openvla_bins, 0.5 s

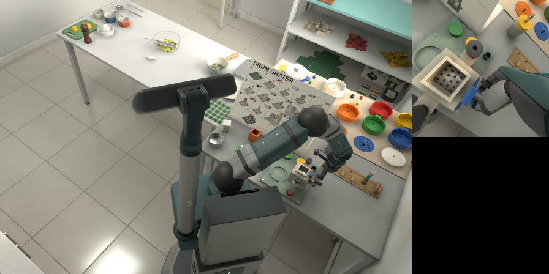R 507 216 1428, -45 84 29, 44 -7 89, 9, tips 15 30 124, 15 64 125, 7 45 63. Base. Camera 2150, 7 -63 -78

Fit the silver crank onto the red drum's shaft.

128 128 128 128 128 128 44 127 110 133 127 146 134 128 128 128 128 128 128
